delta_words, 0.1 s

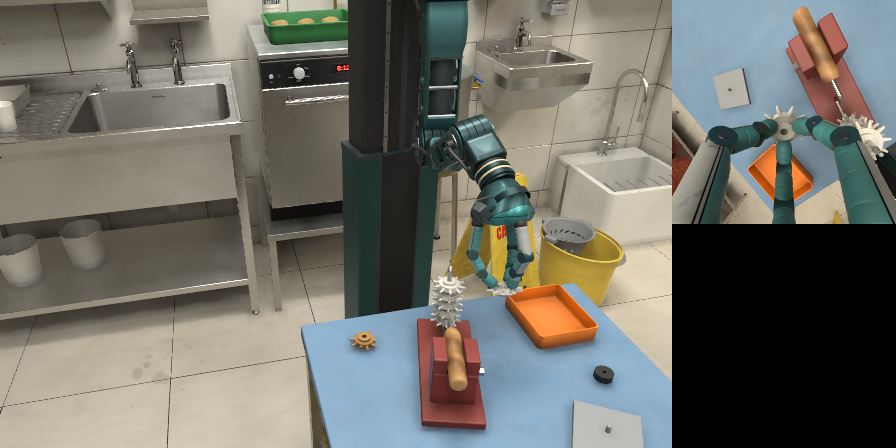R 264 544 751, 5 92 -39, -41 37 83, 20, tips 0 -17 153, 17 10 153, -16 10 153. Base. Camera 1591, -1 50 86, 100 2 0

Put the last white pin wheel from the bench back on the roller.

R left 27 up 29 away 23 tipaway 2 cw 1 close 15t500508497i490494495m511494494 B500500500
